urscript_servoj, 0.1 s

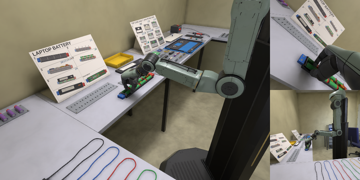R joints 37 -11 111 -17 -59 13, 412 -301 792, -2 -18 -98, 65 -75 12, 4, tips 19 40 148, 21 72 150, 8 54 76, -13 52 67. Torso joints 673. Base. Camera 509 555 1334, -13 -84 -54, -99 16 -2
servoj([0.6411, -0.1908, 1.9446, -0.2978, -1.0298, 0.2297])
rq_move(247)
set_thumb([0.019, 0.040, 0.148])
set_index([0.021, 0.072, 0.150])
set_middle([0.008, 0.054, 0.076])
set_ring([-0.013, 0.052, 0.067])
set_torso([0.673])
set_base([0.000, 0.000, 0.0000])

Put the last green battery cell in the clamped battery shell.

servoj([0.6381, -0.1918, 1.9379, -0.3031, -1.0243, 0.2362])
rq_move(255)
set_thumb([0.021, 0.053, 0.145])
set_index([0.023, 0.061, 0.146])
set_middle([0.008, 0.053, 0.076])
set_base([0.000, 0.000, -0.0004])
